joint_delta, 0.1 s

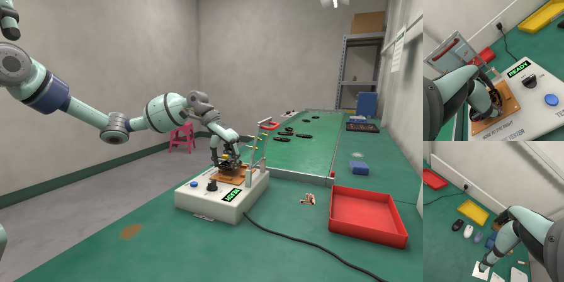R joints 125 12 -89 105 -92 91 -87, 449 63 398, 0 0 -100, 100 0 0, 96, tips 15 -12 123, 21 106 124, 4 106 125, -13 107 122. L joints 2 53 25 93 59 -76 -14, 478 588 100, 2 0 -100, -100 1 -2, 31, tips 14 -15 125, 16 -77 126, 7 -45 63, -10 -43 56. Torso joints 348. Camera 789 -52 349, -48 85 -24, 87 49 0

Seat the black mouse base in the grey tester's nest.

L508500492495498502501485t501486498i500513498m500500500r500500500
